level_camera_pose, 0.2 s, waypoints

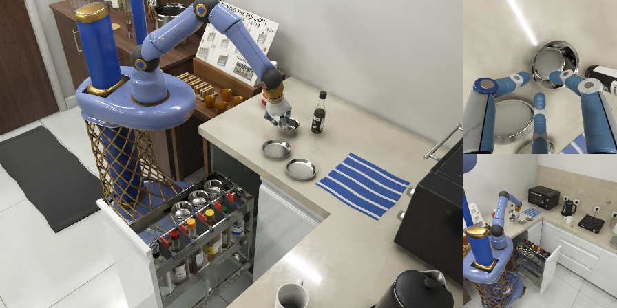R 205 941 1305, 25 93 26, 94 -17 -29, 32, tips 0 -24 146, 20 12 147, -21 12 147. Base. Camera 1480, 0 65 76, 100 -1 0
R551735576525593526594483471032t500500500i500500500m500500500 B500500500

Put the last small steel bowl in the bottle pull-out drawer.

R552740576525593526594482471023t500504500i495497500m505497500
